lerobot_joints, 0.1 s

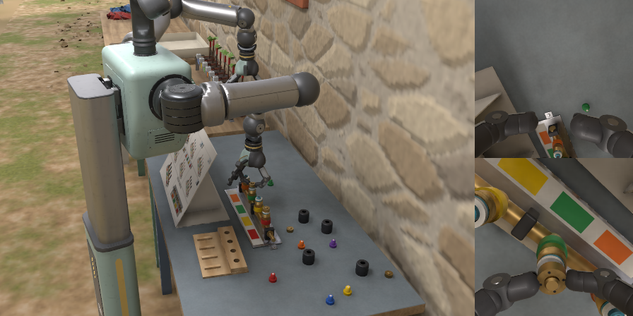R joints 92 6 -116 104 -64 -3 64, 406 13 98, -2 0 -100, -54 84 1, 19, tips 0 -20 129, 23 80 145, 0 16 130, -23 83 143. L joints 123 46 -126 94 -77 21 -82, 557 341 309, 1 -1 -100, 81 -58 1, 24, tips 0 22 129, 23 -102 129, 0 -20 130, -23 -102 129. Torso joints 859. Base. Camera -346 -1374 1006, 40 80 -45, 89 -45 0
{"right_j1.pos": 92.1, "right_j2.pos": 5.8, "right_j3.pos": -116.0, "right_j4.pos": 103.8, "right_j5.pos": -64.1, "right_j6.pos": -2.9, "right_j7.pos": 64.2, "right_grip.pos": 15, "right_thumb_x.pos": 0.0, "right_thumb_y.pos": -20.4, "right_thumb_z.pos": 128.6, "right_index_x.pos": 23.0, "right_index_y.pos": 79.6, "right_index_z.pos": 144.7, "right_middle_x.pos": 0.0, "right_middle_y.pos": 15.9, "right_middle_z.pos": 130.4, "right_ring_x.pos": -23.0, "right_ring_y.pos": 83.0, "right_ring_z.pos": 143.2, "left_j1.pos": 123.4, "left_j2.pos": 46.5, "left_j3.pos": -125.9, "left_j4.pos": 94.4, "left_j5.pos": -77.3, "left_j6.pos": 21.2, "left_j7.pos": -82.3, "left_grip.pos": 19, "left_thumb_x.pos": 0.0, "left_thumb_y.pos": 22.1, "left_thumb_z.pos": 129.1, "left_index_x.pos": 23.0, "left_index_y.pos": -102.2, "left_index_z.pos": 129.0, "left_middle_x.pos": 0.0, "left_middle_y.pos": -20.0, "left_middle_z.pos": 130.1, "left_ring_x.pos": -23.0, "left_ring_y.pos": -102.2, "left_ring_z.pos": 129.0, "t1.pos": 858.9, "forward.pos": 0.0, "left.pos": 0.0, "turn_left.pos": 0.0}

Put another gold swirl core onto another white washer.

{"right_j1.pos": 91.6, "right_j2.pos": 5.8, "right_j3.pos": -116.3, "right_j4.pos": 103.5, "right_j5.pos": -63.8, "right_j6.pos": -3.4, "right_j7.pos": 64.0, "right_grip.pos": 3, "right_thumb_x.pos": 0.0, "right_thumb_y.pos": -15.4, "right_thumb_z.pos": 126.4, "right_index_x.pos": 23.0, "right_index_y.pos": 79.3, "right_index_z.pos": 144.9, "right_middle_x.pos": 0.0, "right_middle_y.pos": 7.9, "right_middle_z.pos": 126.9, "right_ring_x.pos": -23.0, "right_ring_y.pos": 82.7, "right_ring_z.pos": 143.4, "left_j1.pos": 123.4, "left_j2.pos": 46.5, "left_j3.pos": -125.8, "left_j4.pos": 94.4, "left_j5.pos": -77.3, "left_j6.pos": 21.2, "left_j7.pos": -82.3, "left_grip.pos": 19, "left_thumb_x.pos": 0.0, "left_thumb_y.pos": 22.0, "left_thumb_z.pos": 128.3, "left_index_x.pos": 23.0, "left_index_y.pos": -101.9, "left_index_z.pos": 129.3, "left_middle_x.pos": 0.0, "left_middle_y.pos": -19.9, "left_middle_z.pos": 130.0, "left_ring_x.pos": -23.0, "left_ring_y.pos": -101.9, "left_ring_z.pos": 129.3, "t1.pos": 858.9, "forward.pos": 0.1, "left.pos": 0.0, "turn_left.pos": 0.0}
